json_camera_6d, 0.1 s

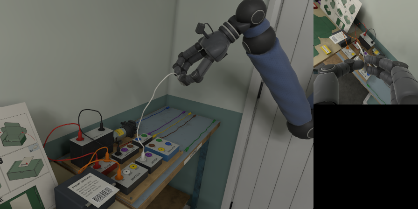R 70 -84 663, -70 63 34, -13 -58 80, 2, tips 0 -15 159, 15 6 160, -15 12 160. Base. Camera 1304, 8 -94 -33
{"arm": {"position": [0.070, -0.084, 0.663], "rotation": [-0.699, -0.519, -0.492, -0.132, -0.582, 0.802], "gripper": 0.002, "thumb": [0.000, -0.015, 0.159], "index": [0.015, 0.006, 0.160], "middle": [-0.015, 0.012, 0.160]}, "base": [0.000, 0.000, 0.000]}

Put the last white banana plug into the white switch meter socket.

{"arm": {"position": [0.057, -0.065, 0.618], "rotation": [-0.652, -0.574, -0.495, -0.157, -0.537, 0.829], "gripper": 0.000, "thumb": [0.000, -0.007, 0.155], "index": [0.015, 0.000, 0.156], "middle": [-0.015, 0.005, 0.156]}, "base": [0.000, 0.000, 0.000]}
